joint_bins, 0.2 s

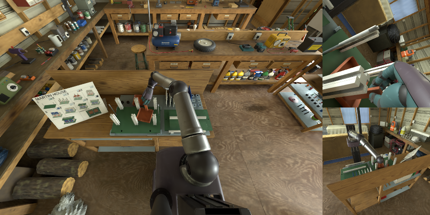R joints -10 83 25 35 15 98 -163, 556 288 150, -11 45 -89, -98 8 16, 1, tips 15 39 123, 22 56 126, 4 55 125, -10 40 60, -21 40 55. Torso joints 873. Base. Head 0 56. Camera 15 155 886, 56 0 -83, 0 -100 0

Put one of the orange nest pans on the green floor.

128 128 128 128 128 128 128 0 128 128 128 128 128 128 128 128 128 128 128 127 128 128 127 128 128 128 128 128 128
